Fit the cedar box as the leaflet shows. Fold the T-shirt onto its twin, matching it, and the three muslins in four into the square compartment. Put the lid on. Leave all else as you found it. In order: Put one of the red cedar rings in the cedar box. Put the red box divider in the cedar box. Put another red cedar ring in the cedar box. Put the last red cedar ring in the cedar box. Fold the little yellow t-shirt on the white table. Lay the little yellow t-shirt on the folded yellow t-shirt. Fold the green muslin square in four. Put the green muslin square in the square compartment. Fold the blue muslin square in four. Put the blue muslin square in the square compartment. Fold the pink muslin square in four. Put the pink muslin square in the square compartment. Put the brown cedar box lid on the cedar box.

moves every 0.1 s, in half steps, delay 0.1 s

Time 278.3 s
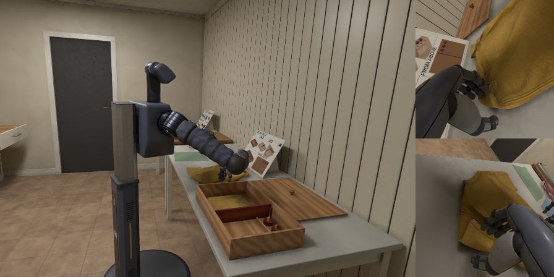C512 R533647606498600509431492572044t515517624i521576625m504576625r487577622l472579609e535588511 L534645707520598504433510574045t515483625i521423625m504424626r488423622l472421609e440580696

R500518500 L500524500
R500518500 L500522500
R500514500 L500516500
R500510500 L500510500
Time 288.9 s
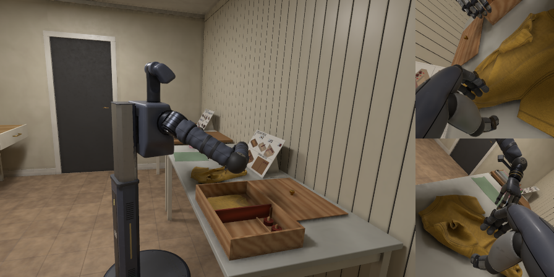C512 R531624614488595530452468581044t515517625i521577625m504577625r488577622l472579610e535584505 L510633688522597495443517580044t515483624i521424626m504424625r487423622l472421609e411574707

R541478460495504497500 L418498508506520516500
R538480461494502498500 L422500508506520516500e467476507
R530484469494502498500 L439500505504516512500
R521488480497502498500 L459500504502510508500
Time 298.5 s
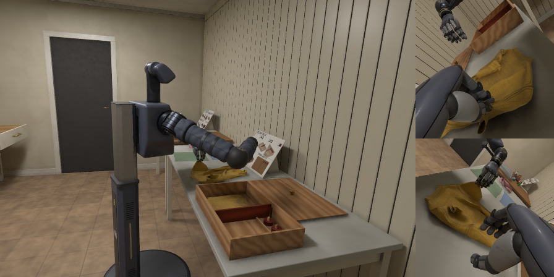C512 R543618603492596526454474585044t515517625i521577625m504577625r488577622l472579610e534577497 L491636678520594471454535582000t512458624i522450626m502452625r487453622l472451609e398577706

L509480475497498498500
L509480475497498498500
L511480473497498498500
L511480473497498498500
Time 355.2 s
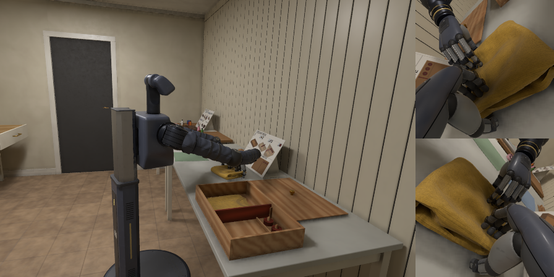C512 R563651654499598520448482584053t515509625i521579626m504574625r488573622l472574609e538596561 L542651684519598489443520580043t515483624i521424625m504427626r487427622l473426609e449587693

R496510507507500504500t500501500i500495500m500494500r500495500l500495500 L504508498495500497500t501496500i500505500m500506499r500505500l500505500
R497512505507500507500t500502500i500494500m500494500r500495500l500495500 L505508496493500496500t501496500i500505500m500506499r500505500l500505500
R497512505507500507500t500502500i500494500m500494500r500495500l500495500 L503508495492500497500t501496500i500505500m500506500r500505500l500505500
R496514507508500506500i500494500m500494500r500495500l500495500 L505508496491500496500t500496500i500505500m500505500r500505500l500505500
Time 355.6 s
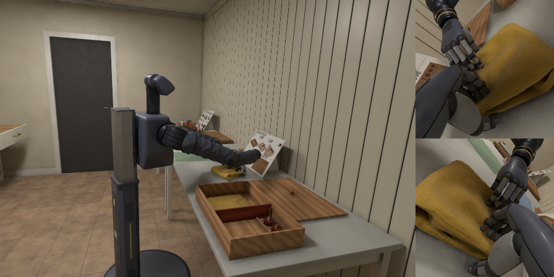C512 R562650655497597523449479583051t515504624i521573626m504568626r488567622l472568609e537596561 L543651684522597486444524579034t515480624i521429625m504433625r487432622l473431609e449588693

R496516507510500507500i500494500m500494500r500495500l500495500 L505508496490500493500t500496500i500505500m500505500r500505500l500505500
R496516507512498508500i500494500m500494500r500495500l500495500 L504510498490500493500t500496500i500506500m500506500r500505500l500505500
R496518507515498510500i500494500m500494500r500495500l500495500 L504510498490500493500t501496500i500506500m500505500r500505500l500505500
R496520507516500513500i500494499m500494499r500495500l500495500 L505510496490500493500t501496501i500506500m500506500r500505500l500505500
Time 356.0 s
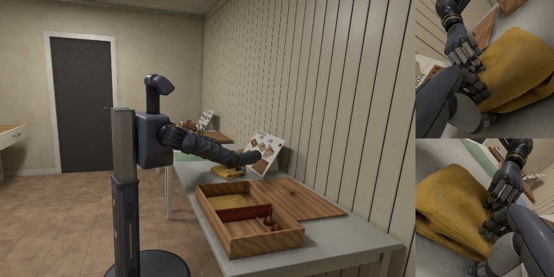C512 R562649656494595529450472582045t514502624i521565626m504560626r488560622l472561609e536599561 L543650682526594479445533577022t514475624i521436626m504440626r487440622l472439609e449592692

R495522504512500511500i500494499m500494499r500495500l500495500 L505508496t501496501i500506500m500506500r500505500l500505500e500520493
R494522506509498508500i500495500m500494500r500495500l500495500 L505508496t500495500i500507499m500506499r500505500l500505500e502516494
R494522508i500496500m500495500r500495500l501495500 L505508496497500501500t500493499i500507499m500507499r500505500l500505500
Ri500496500m500495500r500495500l501495500 L507506497t500493499i500507499m500507499r500505500l500505500
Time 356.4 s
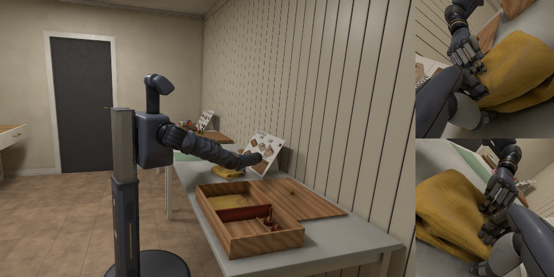C512 R561649657490593535451465580036t513504624i521558625m504553626r488554622l472555609e536600561 L544650681529593476446536576012t514471625i521443626m504445626r487446622l472445609e449594691

R493522507i500495500m500494499r500495500l500495500 Lt501493500r500505500l500505500
Ri500496500r500495500 Lt501498500i500506500r500505500
Ri500495500l500498500 Li500506499m500502498
R496522502i500495499 Li500507498
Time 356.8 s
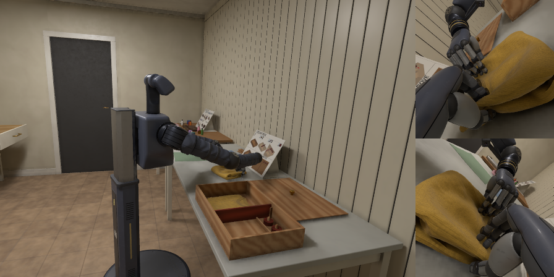C512 R561649657489593535451464580029t513506624i521553625m504547625r488548622l472549609e535600562 L545650681529592475446537575009t514471625i521446626m504448627r487452622l472450609e449594690

Ri500495499 L502508501t502485497i500506498m501505498
Rt503520499i500496498m501498499 Lt503470490i499513494m501509496
Rt504535495i499490495m501494497 Lt505459482i498520490m501512494
Rt506547488i498483492m501491495 L502506501t506458480i498522489m501513493
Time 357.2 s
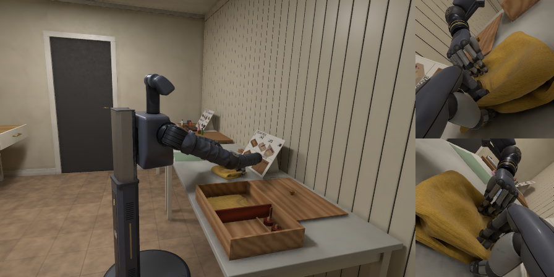C512 R561649657489593535451464580016t513515624i521547624m504546625r488547622l472549609e535600562 L545650681529592475446537575006t514468625i521447626m504449626r487452622l472451609e449594690

R496504502503500502500t505537487i498483492m501491495 L500500500
R495494497t505534487i498482491 L497492501503500499500i498523489m503513493
R495486497t505534486 L496484499t506460480m501514493
R496476495501502498500t505535486 L494476498501500498500i498524489
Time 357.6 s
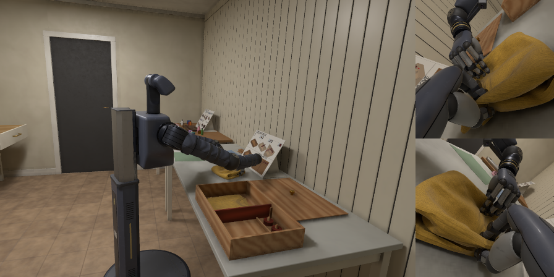C512 R560649658488593536451463579002t514528623i520544624m504546625r488547622l472549609e536601560 L544649681529593476446537576004t515466625i521446626m504448626r487452622l472451609e447593692

R494470494 L493472496t505460480
R493472493503500499500t506535485 L493470496501498498500
R495472497503500499500t506535485e511488481 L493472496501498498500
R496472495501502498500i498482490 L494474498m498515492
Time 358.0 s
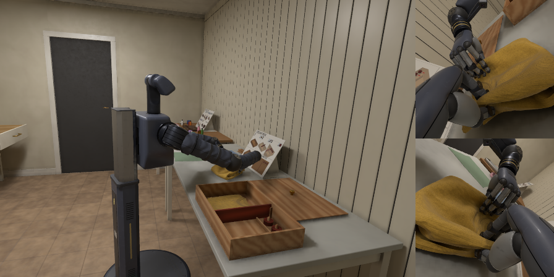C512 R559644656490592537451463579002t514529623i520545624m504547626r488547622l472549609e538600554 L543643680530592477446537575004t515467625i522447626m507448627r487452622l472451609e443591696

R494472494 L495474497501500498500
R494474494501500498500 L493472496t505459479
R493472496 L492472494501500498500i497524488
R496474495501500498500 L492474497t505458479
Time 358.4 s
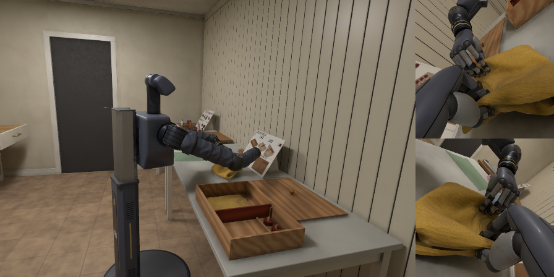C512 R558638656491592538451463579002t514529623i521546624m504547626r488547622l472549609e540598551 L542638679531592477446537576004t515467625i522447626m502449626r487452622l472451609e440589698

R495480497501502498500 L497480498499500497500i497525488e490488508
R497486498 L498486499t506458479e491488506
hold
hold
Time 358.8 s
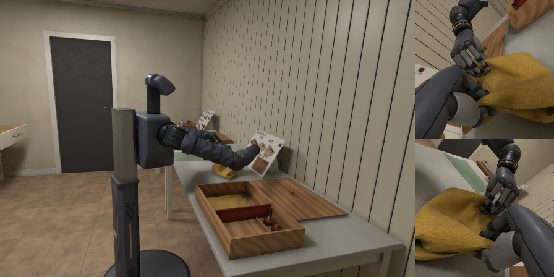C512 R557633655493592539452463579002t514529623i521546624m504547626r488547622l472549609e541597548 L541633679533592478446537576004t514467625i521447626m502449626r487453622l472451609e438586700

hold
hold
hold
L498500499502498501500
R498496499 L498496499
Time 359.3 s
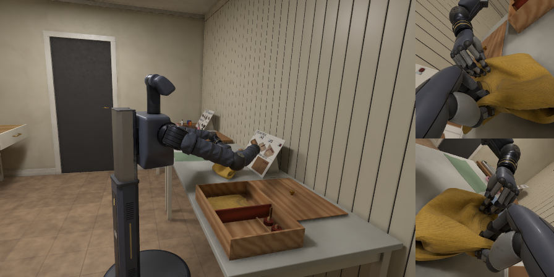C512 R557633655492592539452463579002t514529623i521546624m504547626r488547622l472549609e541597548 L541633679533592478446537576004t514467625i521447626m502449626r487453622l472451609e438586700

R496488495501500498500 L496488495501500498500
R494478491 L493478493
R489468488502502497500 L491468489502498497500
R487464487502502497500 L489464488
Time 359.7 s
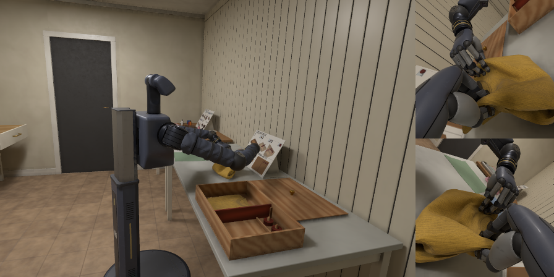C512 R556631654493592539451463579002t514529623i521546624m504547626r488547622l472549609e541596546 L540631678533592478446537576004t514467625i521447626m502449626r487453622l472451609e436585701

R487464487502502497500 L486464486502498497500
R488464485 L488464485
R487464484502500497500e509480472 L488464485502500497500
R486464481 L486464481502500497500
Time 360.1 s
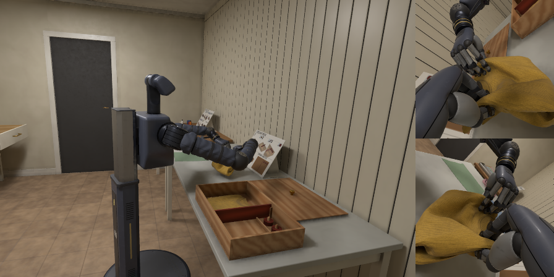C512 R553622651496591541452463579002t514529623i521546624m504547626r488547622l472549609e544592539 L538622675536591481446537575004t514467625i521447626m502449626r487452622l472451609e431581705

R484464477501502498500 L483464479501498498500e478474512
R481464475501502498500 L482464473501498498500e481470511
R480466472501500498500 L478466471
R479468467501500498500 L477468466501500498500
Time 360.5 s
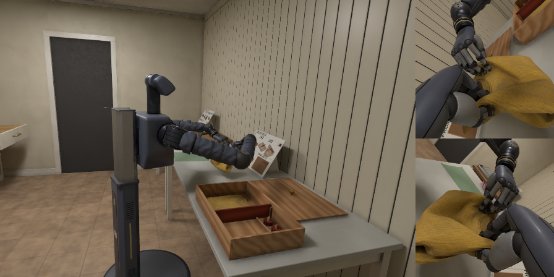C512 R550614645499591542451463579002t514529623i521546624m504547626r488547622l472549609e545589531 L534614669538591483446537576004t514467625i521447626m502449626r487452622l472451609e426575707

R477470463 L476470465
R475470462 L475470462
R477470463500500500500 L475470462
R476472465501500498500 L477472463
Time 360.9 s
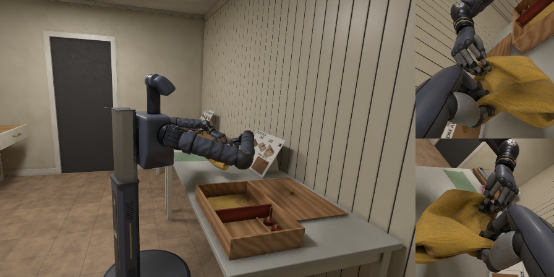C512 R545608639499591542451463579002t514529623i521546624m504547626r488547622l472549609e545587524 L529608662539591483446537576004t514467625i521447626m502449626r487452622l472451609e423572708

R474472463e497492479 L476472465500500500500e485470504
R475470462e496478459 L476470465501498498500
R475470462 L475470462
R475470462 L475470462
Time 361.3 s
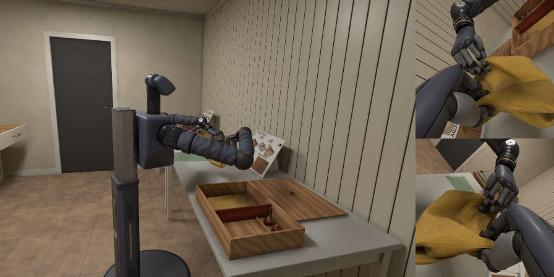C512 R539601629500590543451463579002t514529623i521546624m504547626r488547622l472549609e544582513 L523601653540590484446537575004t514467625i521447626m502449626r487452622l472451609e419564709

R476472465500500500500 L477470463
R478470464501502498500 L476472465500500500500
R477470463 L474472463501500498500
R479474467 L477474466
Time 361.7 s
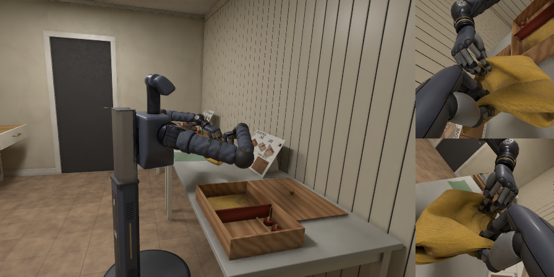C512 R534594621502590543452463579002t514529623i521546624m504547626r488547622l472549609e542578505 L518594645540590484446537575004t514467625i521447626m502449626r487452622l472451609e417559709

R482482476 L483480475
R490490486 L492488487
L498496496
hold
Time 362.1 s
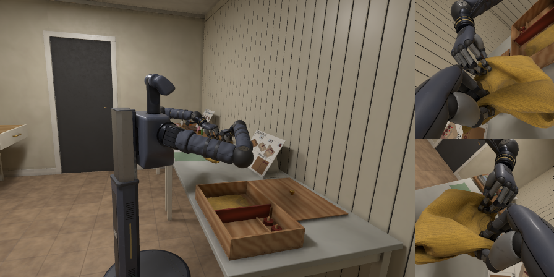C512 R531591616502590543452463579002t514529623i521546624m504547626r488547622l472549609e540577502 L515591640540590485446537576004t514467625i521447626m502449626r487452622l472451609e417556709

hold
hold
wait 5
B500500496
B500500485
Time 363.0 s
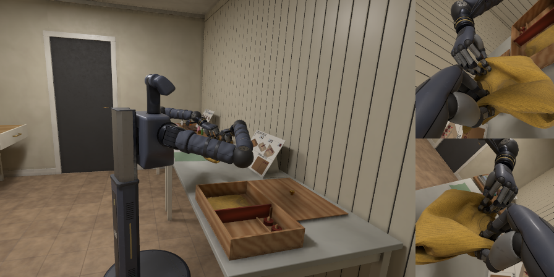C512 R531591617501590543452463579002t514529623i521546624m504547626r488547622l472549609e540577502 L515591640540590485446537576004t514467625i521447626m502449626r487452622l472451609e417556709

B500500469
R500500496 L502500497 B500500454
R501500494 B500500443
B500500436
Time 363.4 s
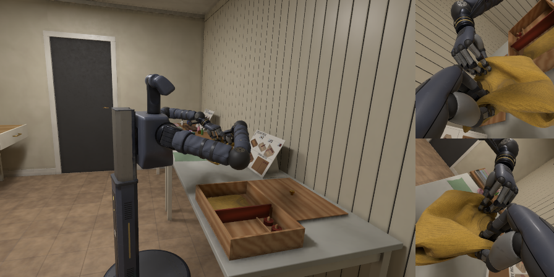C512 R535591604506590543460463584002t514529623i521546624m504547626r488547622l472549609e530577487 L522591630539590480454537581004t515467625i521447626m502449626r487453622l472451609e435556708

B500500431
B500500430
B500500432
Rt506535485 B500500438
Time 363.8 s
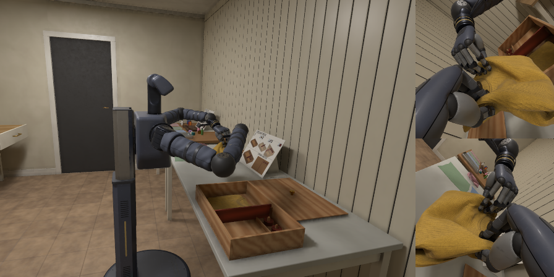C512 R539591579515590541479463590002t513529623i521546624m504547626r488547622l472549609e510577465 L532591607533590473472537589004t515466625i521447626m502449626r487453622l472451609e464556702

B500500447
B500500459
B500500473
B500500488
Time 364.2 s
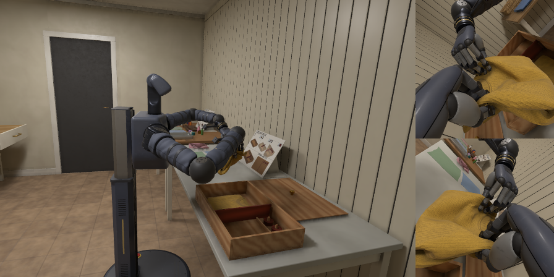C512 R539591561521590538493463592002t513529623i521546624m504548626r488547622l472549609e495577454 L536591589529590468486537592003t516466625i521447627m502450626r487453622l472451609e481556695

R500498504 L500500504
hold
R500500502
hold
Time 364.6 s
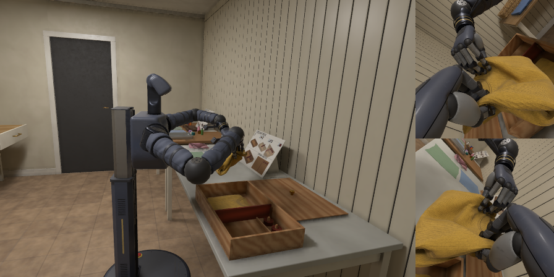C512 R539591560521590538494463593002t513529623i521546624m504548626r488547622l472549609e494577454 L536591589529590468487537592003t516466625i521447627m502450626r487453622l472451609e481556695

hold
hold
hold
hold
E495500
